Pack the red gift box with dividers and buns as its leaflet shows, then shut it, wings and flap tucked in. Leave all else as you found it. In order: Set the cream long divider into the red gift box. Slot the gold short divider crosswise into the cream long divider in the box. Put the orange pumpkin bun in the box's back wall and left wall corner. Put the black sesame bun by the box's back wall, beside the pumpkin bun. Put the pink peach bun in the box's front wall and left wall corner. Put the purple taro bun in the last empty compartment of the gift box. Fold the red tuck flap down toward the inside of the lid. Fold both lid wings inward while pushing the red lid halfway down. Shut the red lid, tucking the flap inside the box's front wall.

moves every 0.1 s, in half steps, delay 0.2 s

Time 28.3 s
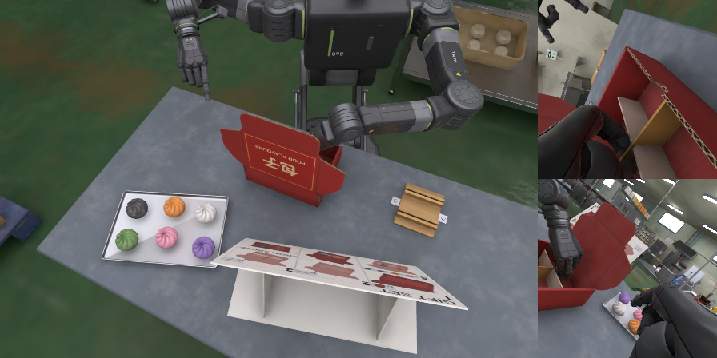C559 R455671426509591459520458411072t515488623i515605624m506543574r490540568l479539561e441668538 L510704379477590462590506457000t515462624i523449626m506449625r489458556l478458551e616671403

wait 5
Li499508497m499508495
hold
R499502487500498503500t500505502i500489502 Lt501492497i499504499m500504498
R493510463502496509500t500511502i500483502 L501502501t500499500i499500500m501500500
R485518435506494513500i500485501 Lt500501500i499499500m501499500
R479526414509494519500t500512500i500489500 Lt500501500i500498500m500498500
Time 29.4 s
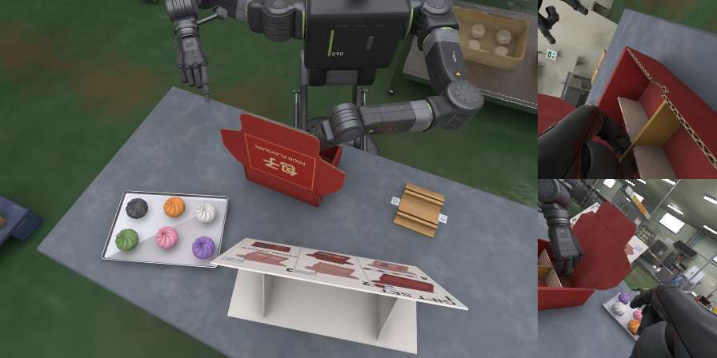C559 R455672424508591459521458411065t515491624i515599625m506543574r490540566l479539560e440667537 L510704379477590462590506457000t514463624i524449626m506448625r489458556l478458551e616671403

R474532402510494523500t500509500i500496500 Lt500501499i501493501m500497500
R473536395510492526500t500509499i500497500 Lt501502499i500496500m500497500
R473536395510492526500t500502500i500494500 Lt501508500i501486499m500490500r500500503l500501503
R474534397509494525500t500514500i501482498m500500497r500501498l500500498 L503498500t501513500i500484498m500485500r500501504
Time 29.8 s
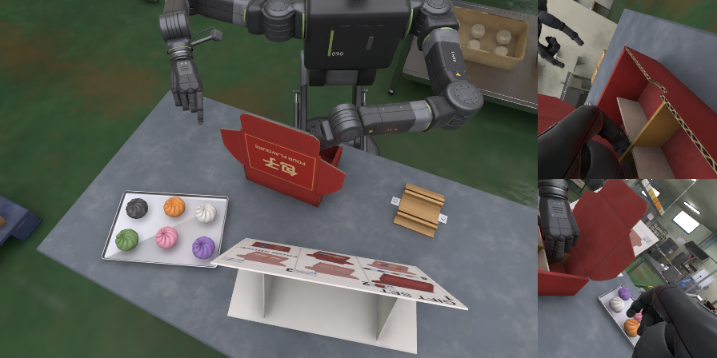C559 R450678407498594466530468410044t515505625i515585626m506543574r490540566l479539560e431662521 L509704379477590462590505458003t514465624i523449626m506446625r489458556l478458551e616671403

R473532395509494525500t500502500i500501500m501500500r500501500l501500500 L501486501t500510501i500484499r501503504l501502506e499486499
R473532395509492525500m500500501r500500501l500500501 L503464503t500504500i500491500r500501505l501501503
R473534395510492526500l500500501 L503436503r500501505l500500503
R473536398510494526500 L503416503t500499500r500499503l500500502
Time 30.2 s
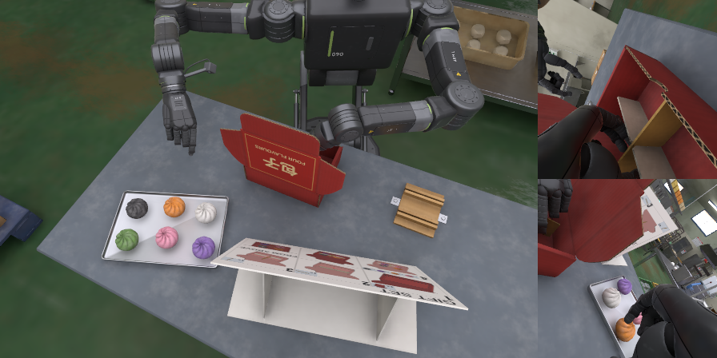C559 R443685386485595472539480410033t515513625i515578625m507543573r490541565l479539559e425662498 L509703378477590462590506458030t515477624i523432625m506431625r490460561l478460556e616670403

R474536402509494525500e514512393 L518414500503494503500r500500502
R474536408507494523500 L546430494510486508500r500500502l501500501
R477528424505494520500 L576452486515476511500l501500501
R483524442505496517500 L594468482519472515500e593502508
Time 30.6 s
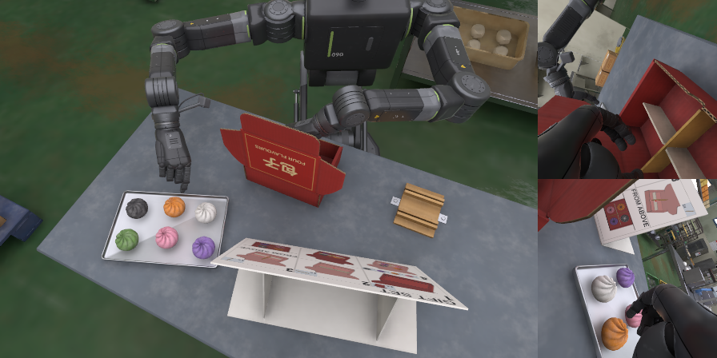C559 R437693366471593478546493411039t515510625i515584626m506543574r490540566l479539560e426666474 L511688378477590463591507460030t515476624i523431625m506430625r490460565l478460558e616663402

R491514466502498511500 L600478483518470517500l500501501e598508514
R495504486 L600482483518472517500e597512521
L599482484519472515500e589514525
L597480483519472515500e585512529
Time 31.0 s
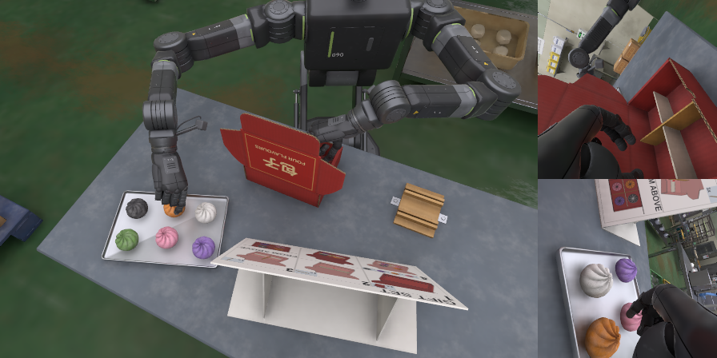C559 R434698356463591480548500412039t515510625i515584626m506543574r490540566l479539560e430667461 L529682374474591469596520479030t515476624i523431625m506430625r490460566l479461559e634662404

R500498503500500500500 L597478483519470515500e583510533
R501496501 L597476483519470515500e579508537
L599476481519470515500e572508538
L599474481519472515500e570506542
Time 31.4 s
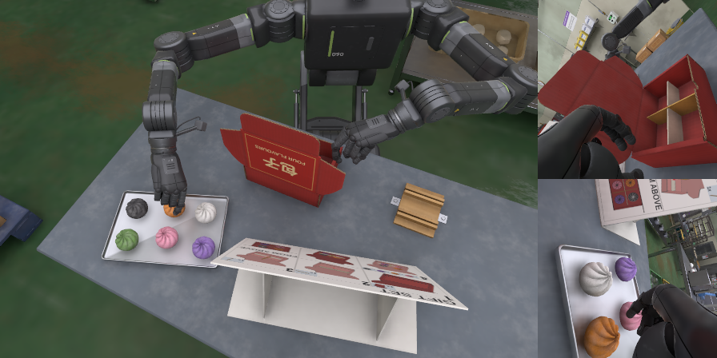C559 R433698356463591480548500412039t515510625i515584626m506543574r490540566l479539560e430667461 L548679371470592475595532502030t515476624i523431625m506430625r490460566l478461559e652665410

L594476482519472515500e562504542
L589478485518474514500e556502541
L573484488515478511500
L557488492511484509500
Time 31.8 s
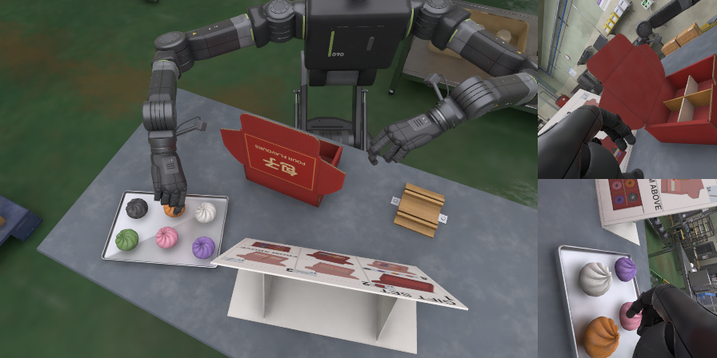C559 R433698356463591480548500412039t515510625i515584626m506543574r490540566l479539560e430667461 L567674367464591480588540525030t515476624i523431625m506430625r490460566l478461559e667666418

L536492495507490505500
L517496498
hold
hold
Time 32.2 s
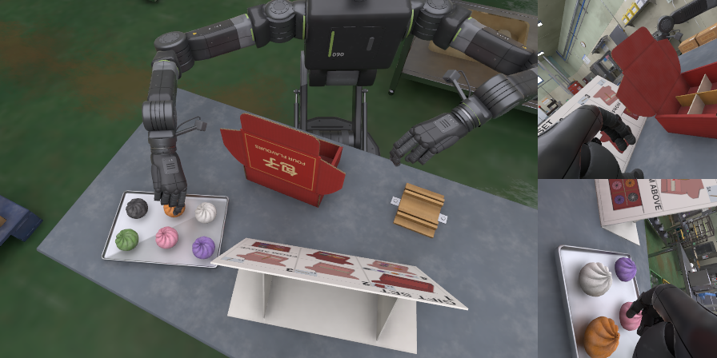C559 R433698356463591480548500412039t515510625i515584626m506543574r490540566l479539560e430667461 L577672365462591483583542536030t515476624i523431625m506430625r490460566l478461559e674667424

R501512504t500504500i500498500
R501528504t500506500i500496500
R501532504t500506500i500496500
R500522503t500504500i500495500
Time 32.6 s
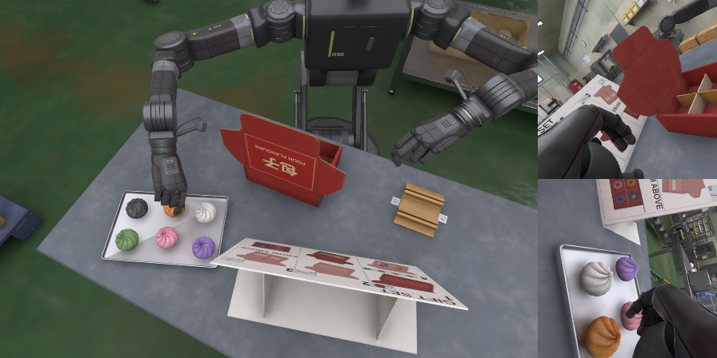C559 R433700356463591480548500412037t515512625i515583626m506543574r490540566l479539560e430668461 L577672365462591483583542537030t515476624i523431625m506430625r490460566l478461559e674667424

R501512501t500503500i500495500
R501504501t500503500i500495500
Rt500500499i500498500
Rt501505499i501495499m500500499r500500499l500500499
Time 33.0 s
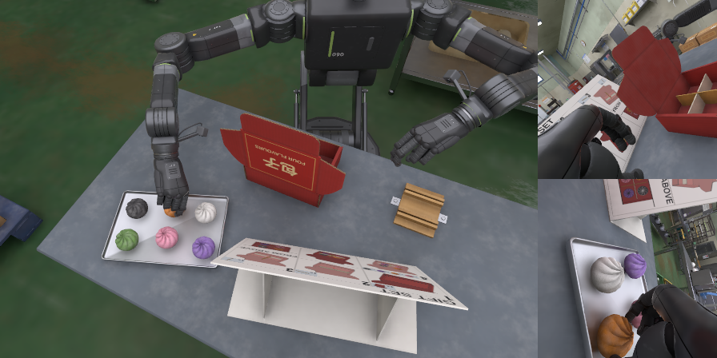C559 R433704356463591480548500412029t515516625i515578626m506543574r490540566l479539560e430669462 L577672365462591483583542537030t515476624i523431625m506430625r490460566l478461559e674667424

Rt501509499i501490499m500500497r500500497l501500497
Rt501511499i501489498
Rm500500497r500500497l501501497
Rt501512498i501488498m500500497r500500497l501500497
Rm500500497r500500497l500500498
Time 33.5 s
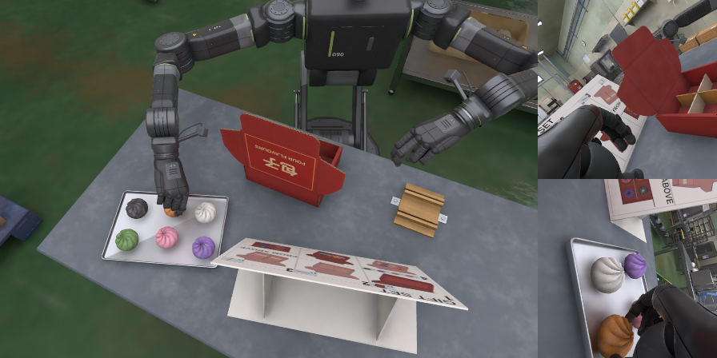C559 R433704356463591480548500412028t515517624i515576625m506544572r490540564l479539557e430669462 L577672365462591483583542536030t515476624i523431625m506430625r490460566l478461559e674667424

Rm500500497r500500497l500500498
hold
R503486503m500500497r500501497l500501498
R503466503
R508450517m500500497l500501498
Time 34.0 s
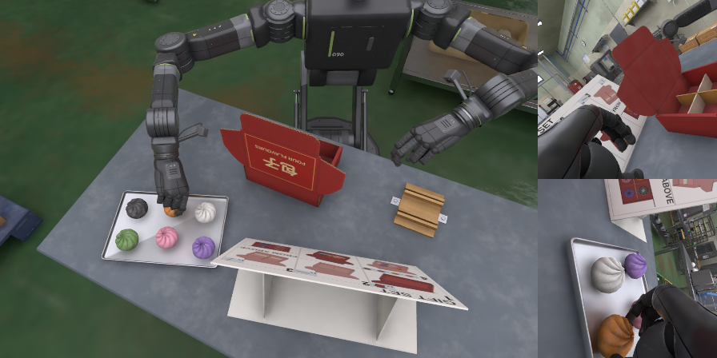C559 R433704356463591480548500412027t515517624i514576625m506544568r490540560l479540554e430669462 L577672365462591483583542536030t515476624i523431625m506430625r490460566l478461559e674667424

R517448543r500501498
R529452574
R536456594m500501498r499501499l500501499
R540462604
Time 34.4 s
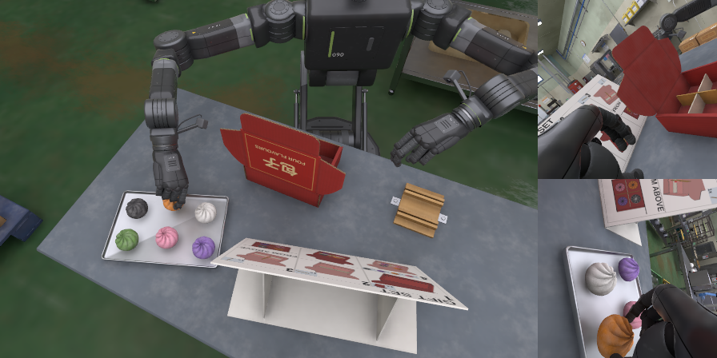C559 R434698359463591480548500412027t515518624i515576625m506544564r490541557l478541552e429667465 L576672365462591483583542537030t515476624i523431625m506430625r490460566l478461559e674667424

R544464609
R548464605 L503498500
R555464604
R567464593
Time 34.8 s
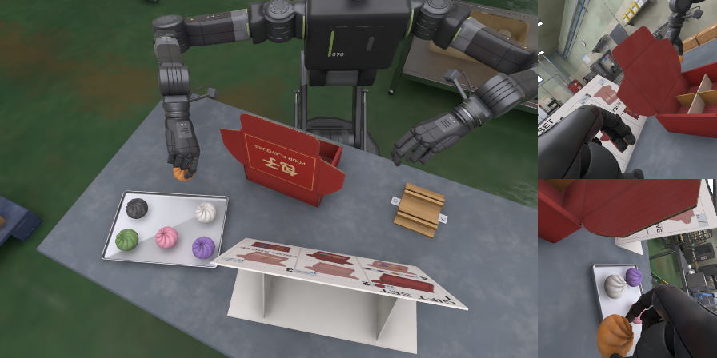C559 R442690379463590479548500412028t515518624i515576625m506545562r490542556l478542551e425665481 L577672365462591483583542536030t515476624i523431625m506430625r490460566l478461559e674667424

R579464582
R592468563
R606472540
R615480512
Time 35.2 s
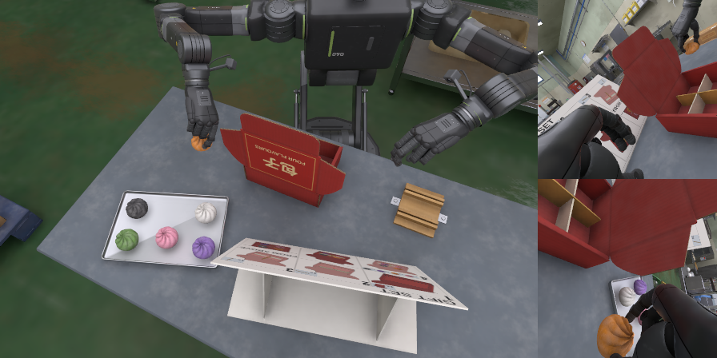C559 R454683397463590479548500412028t515518624i515576625m506545562r490542556l478542551e425663492 L577672365462591483583542536030t515476624i523431625m506430625r490460566l478461559e674667424

R618486485e509494382
R615496467
R610500455
R608506449
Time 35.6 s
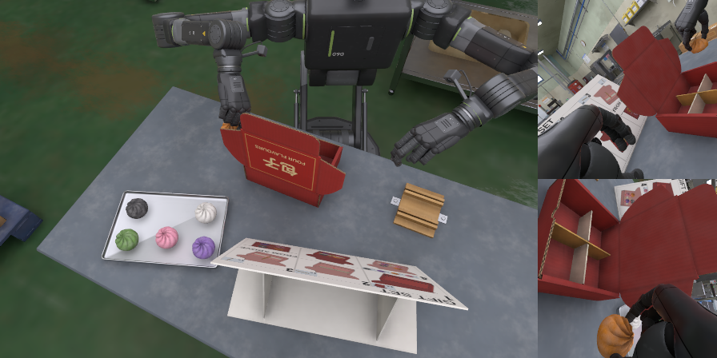C559 R475680400463591480548500412028t515518624i515576625m506545562r490542556l478542551e426663478 L577672365462591483583542537030t515476624i523431625m506430625r490460566l478461559e674666424

R602508443e558492373
R600510440
R598510436
R596512436
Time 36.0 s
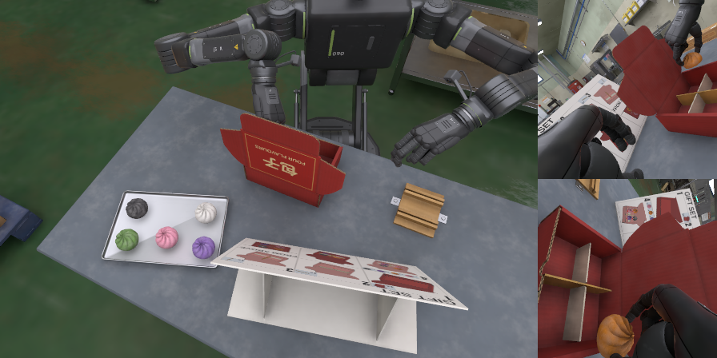C559 R496681390463591480548501412028t515518624i515576625m506545562r490542556l478542551e435662451 L577672365462591483583542537030t515476624i523431625m506430625r490460566l478461559e674666424

R585514439
R569514448
R552508462
R532504476
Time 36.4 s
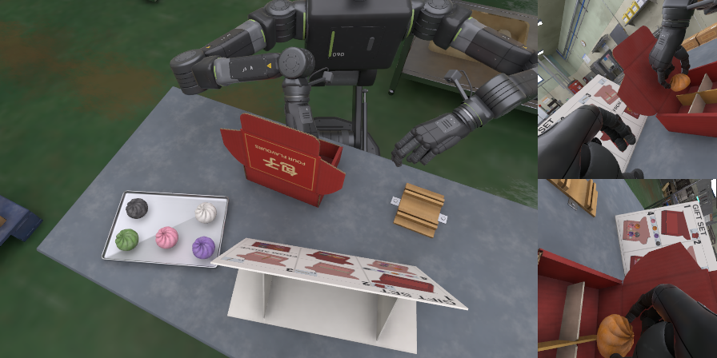C559 R515684377462591481548501412028t515518624i515576625m506545562r490542556l478542551e449661431 L577672365462591483583542537030t515476624i523431625m506430625r490460566l478461559e674666424

R515500489
hold
hold
hold
